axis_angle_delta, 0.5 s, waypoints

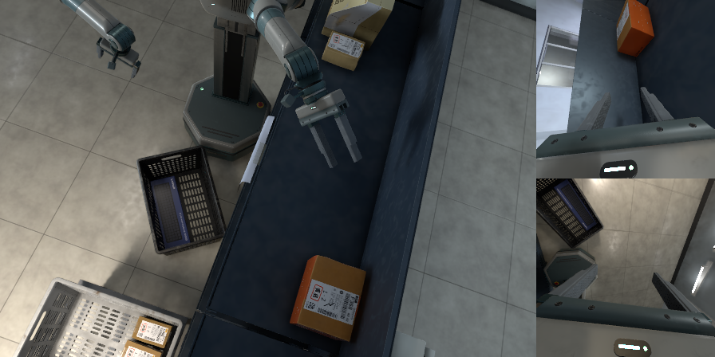R 476 -362 1206, -15 -32 -94, -14 -93 34, 128. L 870 477 1703, 65 65 -39, 0 -52 -86, 70. Camera 1324 258 2612, -36 4 -93, -22 97 13

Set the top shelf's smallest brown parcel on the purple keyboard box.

right position: 0.0 0.0 0.0; rotation: -0.09 -0.56 0.82 0.1
left position: -1.5 1.0 0.1; rotation: -0.26 -0.10 0.96 4.8
